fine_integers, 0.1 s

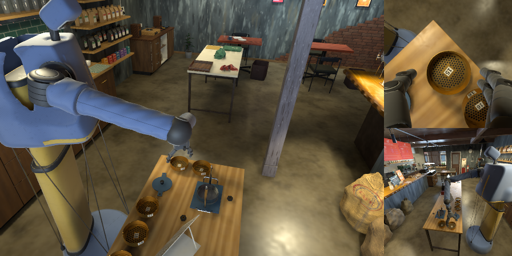R 629 105 81, -11 22 -97, 90 43 -1, 144, tips 0 -84 177, 15 83 178, -15 82 178. Base. Camera 585 -1206 1146, 8 84 -53, 100 -8 3
62857,10525,8142,-15676,-24687,-1859,14439,0,-8428,17691,1517,8280,17806,-1517,8243,17817,0,0,0

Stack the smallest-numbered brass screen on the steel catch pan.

63002,10634,5532,-15675,-24686,-1857,14405,0,-8426,17696,1517,8214,17773,-1517,8190,17786,-6,-11,-2
